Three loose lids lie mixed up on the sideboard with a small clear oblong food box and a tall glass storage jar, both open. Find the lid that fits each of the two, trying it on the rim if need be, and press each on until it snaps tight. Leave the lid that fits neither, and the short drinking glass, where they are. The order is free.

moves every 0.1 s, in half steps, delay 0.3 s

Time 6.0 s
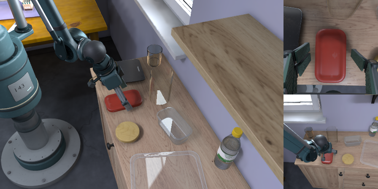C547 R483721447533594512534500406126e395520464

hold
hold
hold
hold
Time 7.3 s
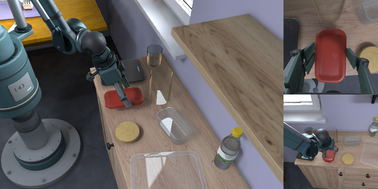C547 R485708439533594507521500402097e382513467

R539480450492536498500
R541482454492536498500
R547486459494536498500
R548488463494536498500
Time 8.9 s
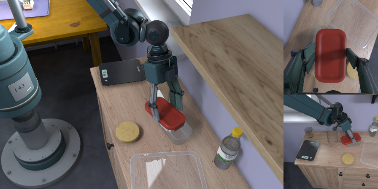C547 R529696408516592464421490439097e405525468

R508506499
hold
R500500500500498498500
hold
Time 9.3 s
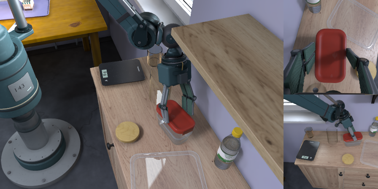C547 R538700407512591461414489450097e414531467

R498500500
R498508500
R498518500500502498500
R500522500
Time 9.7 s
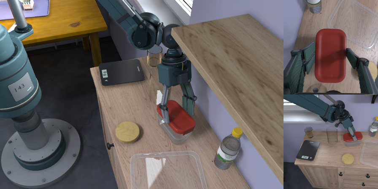C547 R538700407513591461415490449097e414531467

R500518500
R500512500
R498508500
R498504496
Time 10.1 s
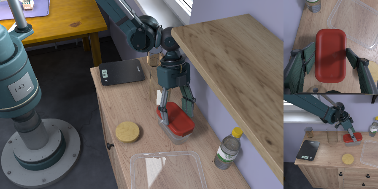C547 R538703407514591461414491450097e416532467

R497502490
R497500488
R499500490
R499502492502500500500
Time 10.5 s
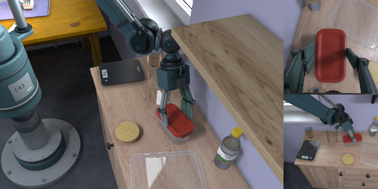C547 R537705406513591461414491450097e417533466

R499504492504500498500
R498504494506500494500
R498506494508500495500
R496506494508500495500
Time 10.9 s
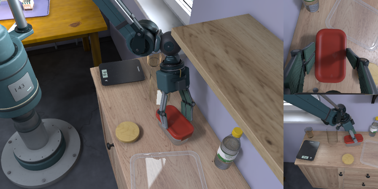C547 R537705404513591462414491450097e416533465

R498508494508500495500
R498510496506500496500
R500514496504500498500
R500516498
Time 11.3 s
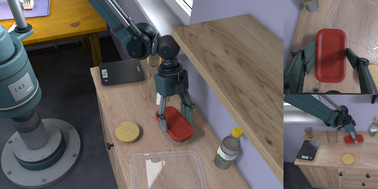C547 R536707403517593467414497449097e415532463

R500524498
R500528496
R500532496
R502534496
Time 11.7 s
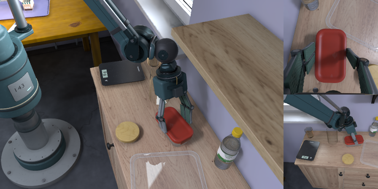C547 R536708402518594470414501449097e415533461

hold
R502528496
R500520496
R500516496
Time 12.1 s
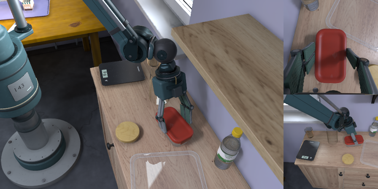C547 R536708402519593470414501449097e415533461

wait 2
R500522496
R502528496
R502536496
R502542494
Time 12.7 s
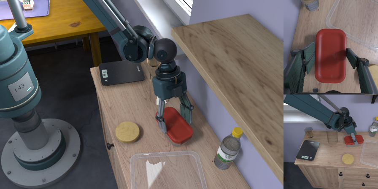C547 R536708402519593470414501449097e415533461

R502542494
hold
hold
R502526494
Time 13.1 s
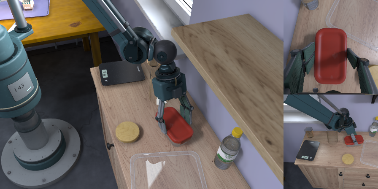C547 R536710402520593469414502449097e416534461

R500516496
R500504496
R500502498
R500502498
hold
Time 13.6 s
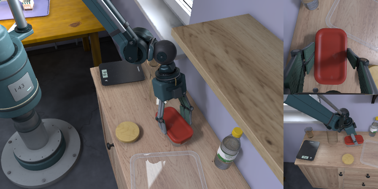C547 R536710402520593469414501449097e416533461

hold
R500502498500500502519
hold
hold
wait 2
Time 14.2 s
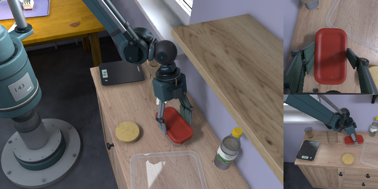C547 R536710402519593470414501449097e416533461

hold
R500494500
R500484496
R499474492
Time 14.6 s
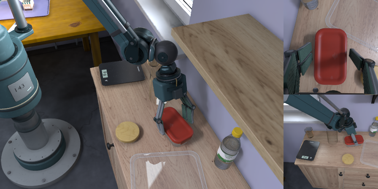C547 R536710402519594470414501449116e416534461

R501466488500500502500
R501466490
R501476492
R500488496
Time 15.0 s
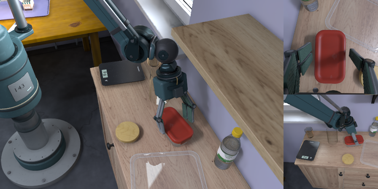C547 R536706401518594470414500449116e413531461

R502496498
hold
hold
hold
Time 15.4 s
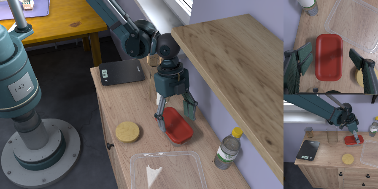C547 R536701399517594470414500449116e411530461

R500500502500498500460
R500500502500498500460
R500500500500500500460
hold
R500500500500500500460
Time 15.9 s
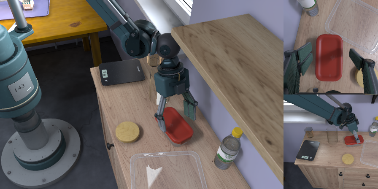C547 R537701399518594470414500449116e411530461

R500500500500500500460
R500500500500500500460
R500502500500500500460
R500502500500500500466
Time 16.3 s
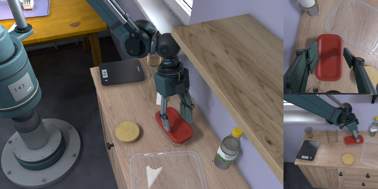C547 R537701399518594470414500448071e411530461

R500500500
hold
hold
R500506498
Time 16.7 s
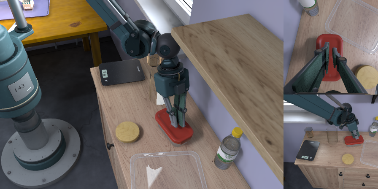C547 R537701399518594470414500448000e411530461

R498516498
R500524498
R502524498
R502522496
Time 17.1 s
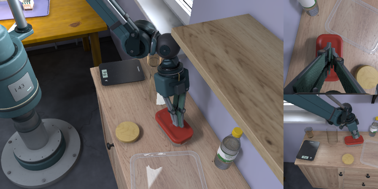C547 R536702399518594470414500448000e412531461

R502524496
R502530496
R502532496
R502534496
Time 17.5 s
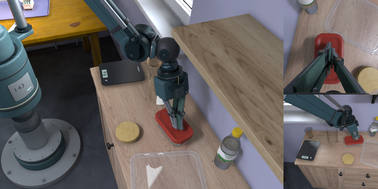C547 R536705399518594470414500448000e414532460

hold
R502526496
R500512498
R500496500
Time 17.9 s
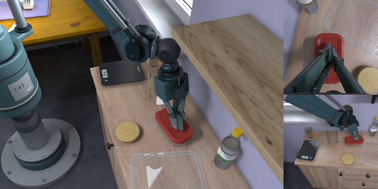C547 R536705399517594472414500448000e414532460

R500480500
R500470502
R500472502
R500484500
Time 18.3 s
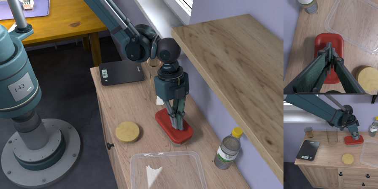C547 R536705399517594471414500448000e413532460

hold
hold
hold
R486488505500500500540
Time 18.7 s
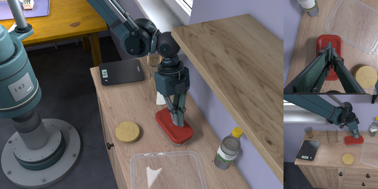C547 R536699399517594470414500449000e410529461

R467480510500500500540
R445482513496498498540
R431492512492496496540
R415496513489492491540
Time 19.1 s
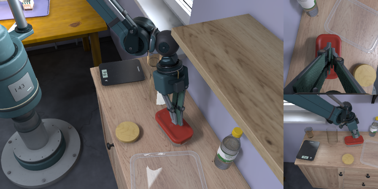C547 R534697400517594470414500449000e409528462

R409502512487490489540
R405504514485490491540
R407508514485490491540
R409512512487492491540
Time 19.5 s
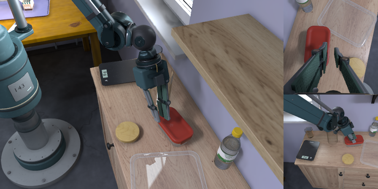C547 R515696403526589464418501443043e394519467

R411516508486492493540
R421518507488494495526
R438520504492496498500
R460524499496498500500
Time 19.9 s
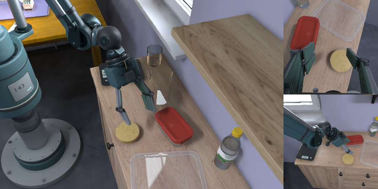C547 R497698405536583457422501438104e387515469

R476526496498498502500
R492518498
hold
R500500500
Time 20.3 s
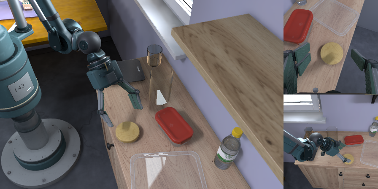C547 R484703406541578453425500434126e387515468

hold
R500504498
R504522494
R511540489
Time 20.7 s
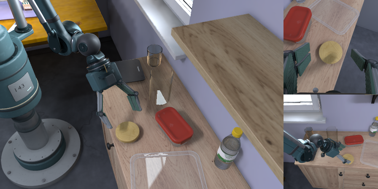C547 R484704406540579453425500434126e387515467

R515552483
R513554483
R513546485
R509534489
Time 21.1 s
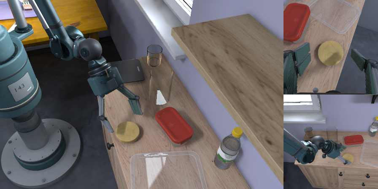C547 R486710404540579453425500434126e393518465

R502518494502502502500
hold
hold
R500498500500500500500
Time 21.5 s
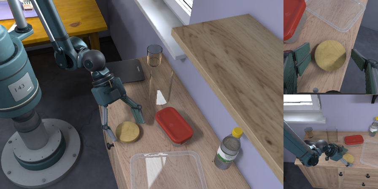C547 R488719401540578453424500435126e404526459

R500500500
R500500500500500500464
hold
hold
hold
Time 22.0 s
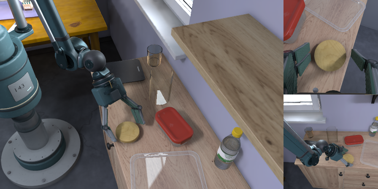C547 R488719401540579453424500435126e405527459

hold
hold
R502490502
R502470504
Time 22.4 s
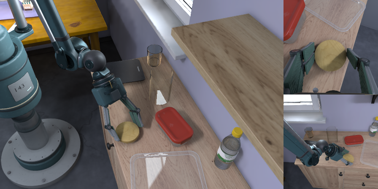C547 R488719401540579453424500435098e405526459

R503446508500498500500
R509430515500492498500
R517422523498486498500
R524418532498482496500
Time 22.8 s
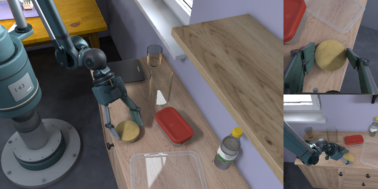C547 R488714402539579453424499435098e398522462

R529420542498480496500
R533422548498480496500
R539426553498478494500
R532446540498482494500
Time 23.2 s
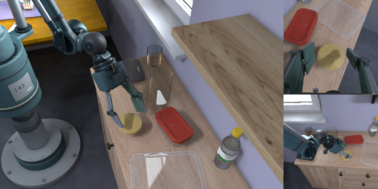C547 R492699406542580458430499429100e384514469

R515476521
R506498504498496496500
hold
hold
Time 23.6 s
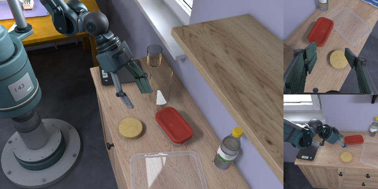C547 R498684417547580463440499420090e369508476

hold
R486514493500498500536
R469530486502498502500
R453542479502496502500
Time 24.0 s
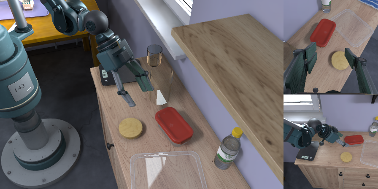C547 R499683417549579463441499419090e369508477

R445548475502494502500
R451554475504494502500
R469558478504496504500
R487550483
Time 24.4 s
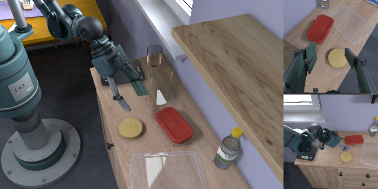C547 R493689414550579465443499418091e372509474

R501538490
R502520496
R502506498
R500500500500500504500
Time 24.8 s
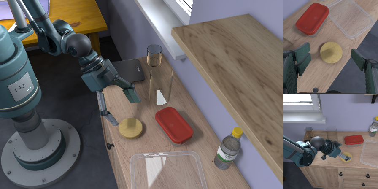C547 R486702409551580468446501416126e382514465

hold
R502504500
R506520496
R515542491
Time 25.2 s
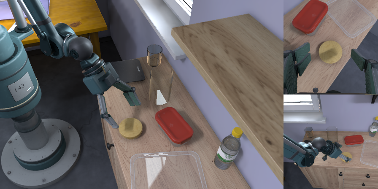C547 R486704409550581468446500416126e383514464

R517554489
R517554489
R515546491502500502500
R510534493
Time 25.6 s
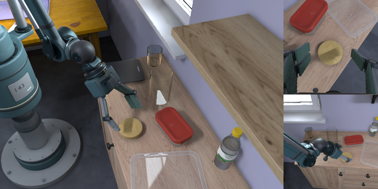C547 R488709408550580468446500416126e389517461

R504516496
hold
R500500500
hold
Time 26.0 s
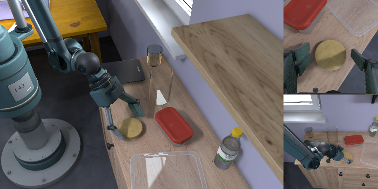C547 R491719406550580468446500416126e401525455

hold
hold
R500500500500500500464
hold
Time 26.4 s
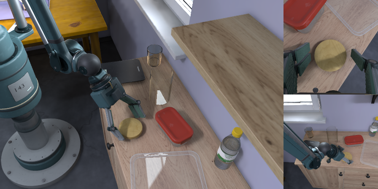C547 R491719406549581468446500416126e401525455

hold
hold
hold
hold
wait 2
